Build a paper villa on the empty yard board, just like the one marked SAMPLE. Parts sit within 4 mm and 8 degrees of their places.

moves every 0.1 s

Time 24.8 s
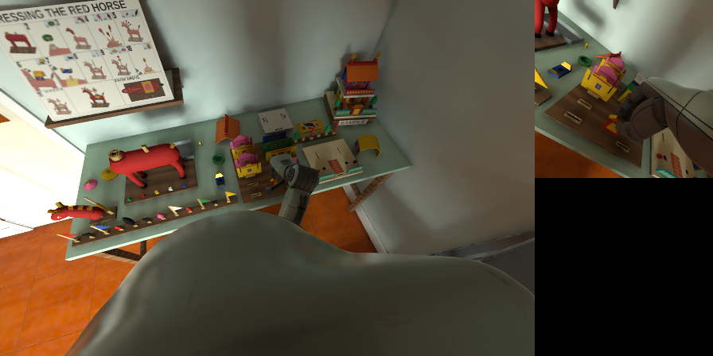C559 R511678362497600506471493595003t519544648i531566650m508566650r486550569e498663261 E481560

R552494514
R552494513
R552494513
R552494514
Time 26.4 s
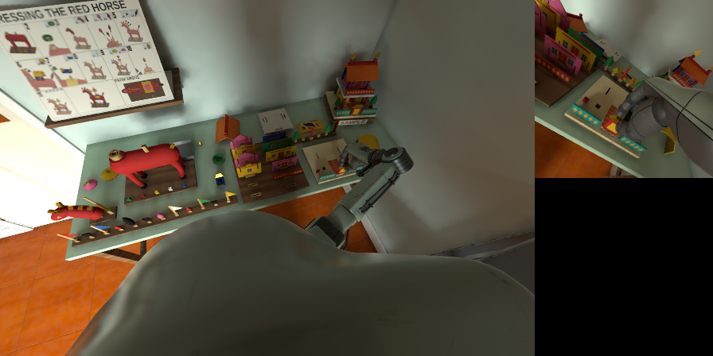C559 R584686382496600506471493595003t519544648i531566650m508566650r486551568e538646293 E481560

R499500500
hold
hold
R500501501498500500500
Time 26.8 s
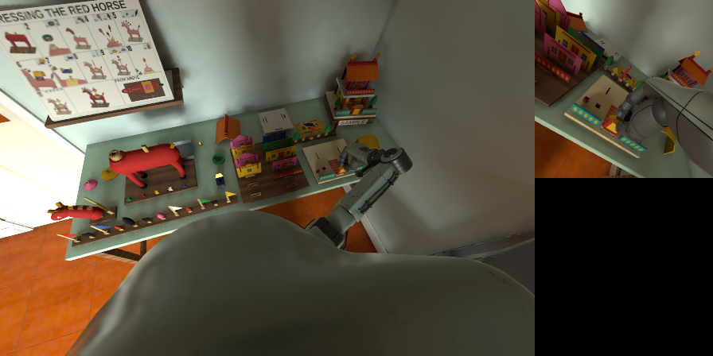C559 R584686382497600507471493595003t519544648i531566650m508566650r486551568e537646293 E481560

R500502502497500500500
R500503501498499500500
R499504500
R500504500
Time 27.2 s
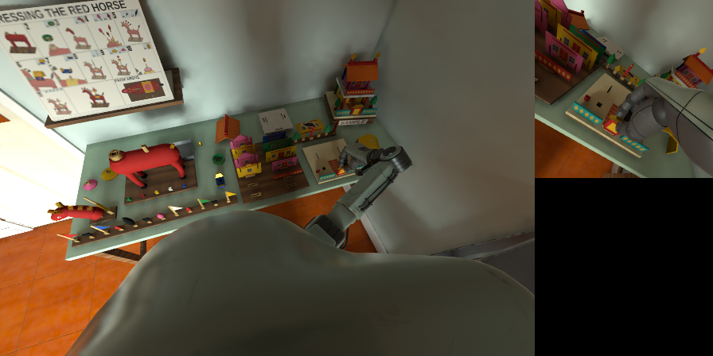C559 R584688382496600504470495595003t519544648i531566650m508566650r486551568e538645294 E481560

R500504500
R500504500
R500505500
R500505500
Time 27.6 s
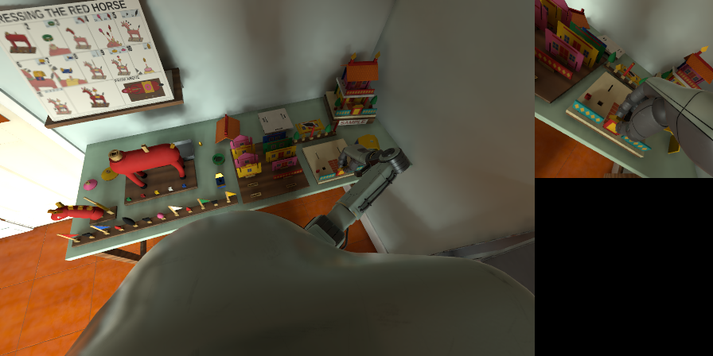C559 R584690382496600504470495595003t519544648i531566650m508566650r486551568e538645294 E481560

R500504500
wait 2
R499500500t501511497i499494498m500495498r500501499
Rt500504499i500498499m500498499r500501500
Rt500499500i500501500m500501500r500499500
R500500500r500499501
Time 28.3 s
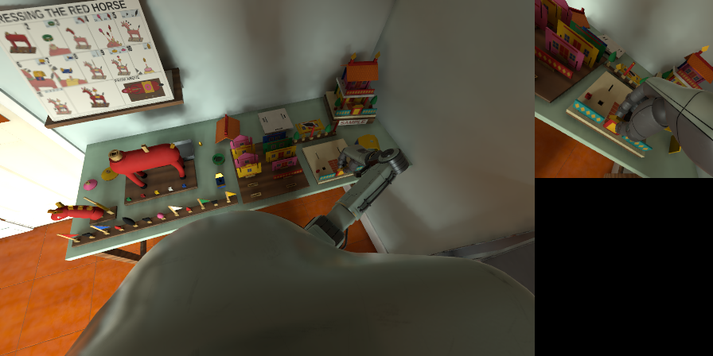C559 R584691382497600504470495595006t519543649i531567650m508567650r486551568e538645294 E481560

Rt500499500i500501500m500501500
Ri500501500
Rt500497500i500503500m500503500
Rt500494500i500507500m500506500r500499503
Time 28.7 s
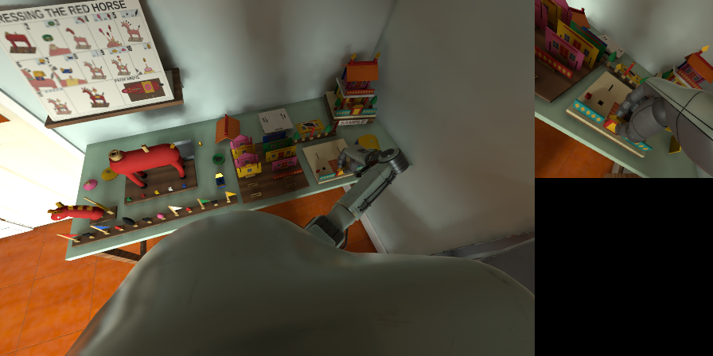C559 R584691382496600504470495595010t519540649i531570650m508570650r486550569e538645294 E481560

Rm500506500r500499506
Rt501498500r500499507
R500497500r500499507
R500487500
